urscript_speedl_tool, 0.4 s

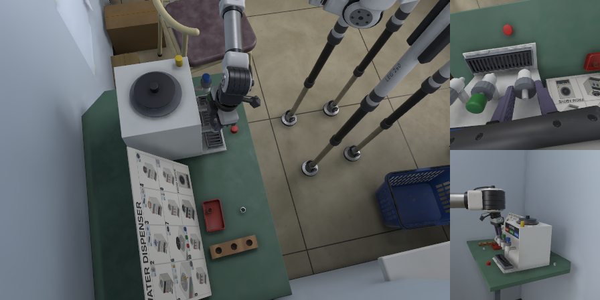R 18 945 448, -20 98 -3, 29 3 -96, 35. Base. Camera 1121, 5 94 35, 100 -5 0

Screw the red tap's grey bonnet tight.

speedl(in_tool([0.000, 0.000, 0.001, 0.01, 0.01, 2.04]), a=5)
rq_move(194)
set_base([0.000, 0.000, 0.000])
